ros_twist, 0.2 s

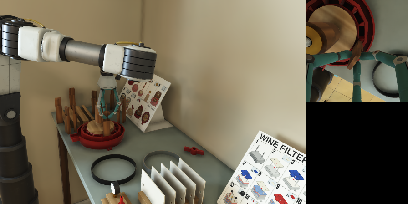R 360 -204 159, 1 5 -100, -30 -95 -5, 14, tips 0 -18 200, 9 6 199, -10 6 198. Base. Camera -320 -1073 674, 70 61 -37, 67 -74 6

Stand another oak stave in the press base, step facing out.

twist: {linear: {x: 0.000, y: 0.000, z: 0.000}, angular: {x: 0.00, y: 0.00, z: 0.00}}
gripper: {position: 0.021}
thumb: {thumb_x: 0.000, thumb_y: 0.014, thumb_z: 0.000}
index: {index_x: 0.005, index_y: 0.002, index_z: 0.005}
middle: {middle_x: -0.005, middle_y: 0.001, middle_z: 0.005}
cmd_vel: {linear: {x: 0.000, y: 0.000}, angular: {z: 0.00}}
